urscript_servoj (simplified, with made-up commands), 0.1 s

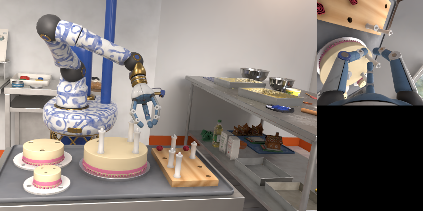R joints 17 56 84 120 77 -61 -64, 481 329 163, 55 27 -79, 83 -14 53, 29, tips 0 -16 147, 14 8 147, -31 18 146. Torso joints 575. Base. Camera 1620 207 480, -97 12 -21, 11 99 9
servoj([0.3025, 0.9772, 1.4642, 2.0870, 1.3518, -1.0637, -1.1129])
rq_move(203)
set_thumb([0.000, -0.016, 0.147])
set_index([0.014, 0.008, 0.147])
set_middle([-0.031, 0.018, 0.146])
set_torso([0.575])
set_base([0.000, 0.000, 0.0000])

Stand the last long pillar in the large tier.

servoj([0.1493, 1.0239, 1.3835, 1.8899, 1.3533, -1.1037, -1.1188])
rq_move(204)
set_index([0.013, 0.008, 0.147])
set_base([0.000, 0.000, 0.0001])
